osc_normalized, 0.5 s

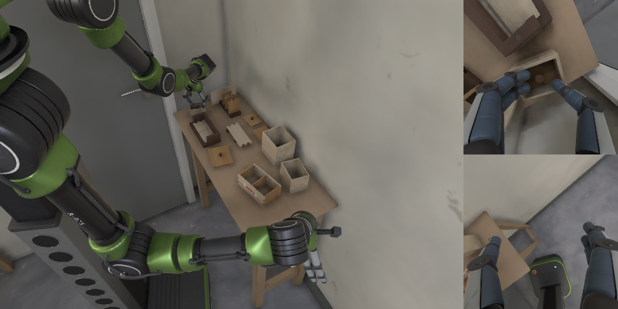R 590 -216 234, 42 0 -91, -23 -97 -11, 126, tips 0 -75 146, 12 74 147, -12 74 147. L 275 679 62, 0 0 -100, -93 36 0, 33, tips 0 26 145, 12 -25 146, -12 -24 146. Base. Camera 360 -572 1005, 4 68 -73, 99 -10 -4

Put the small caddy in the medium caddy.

[0.000, 0.000, 0.000, 0.000, 0.000, 0.000, -1.00, 0.000, 0.000, 0.000, 0.000, 0.000, 0.000, 0.000, 0.000, 0.000, -0.005, -0.004, 0.004, -0.002, 0.005, 0.017, 0.05, 0.000, 0.046, 0.007, 0.000, -0.033, 0.002, 0.000, -0.047, 0.006, 0.000, 0.000, 0.000]
